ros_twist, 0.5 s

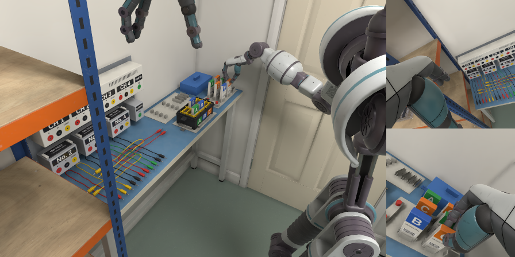R 467 -824 916, 12 -6 -99, 95 -27 13, 13, tips 21 39 154, 30 73 155, 5 74 155. L 495 152 1451, 0 0 -100, -100 0 0, 119, tips 21 14 152, 30 -130 154, 6 -130 154. Base. Camera 273 730 1651, 20 -79 -58, -96 -28 4

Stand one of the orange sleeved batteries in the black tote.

right_twist: {linear: {x: 0.000, y: 0.000, z: 0.000}, angular: {x: 0.00, y: 0.00, z: 0.00}}
right_gripper: {position: 0.000}
right_thumb: {thumb_x: 0.006, thumb_y: 0.048, thumb_z: -0.014}
right_index: {index_x: -0.001, index_y: -0.028, index_z: -0.009}
right_middle: {middle_x: 0.002, middle_y: -0.005, middle_z: -0.005}
left_twist: {linear: {x: 0.000, y: 0.000, z: 0.000}, angular: {x: 0.00, y: 0.00, z: 0.00}}
left_gripper: {position: 0.119}
left_thumb: {thumb_x: 0.000, thumb_y: 0.000, thumb_z: 0.000}
left_index: {index_x: 0.000, index_y: 0.000, index_z: 0.000}
left_middle: {middle_x: 0.000, middle_y: 0.000, middle_z: 0.000}
cmd_vel: {linear: {x: 0.000, y: 0.000}, angular: {z: 0.000}}
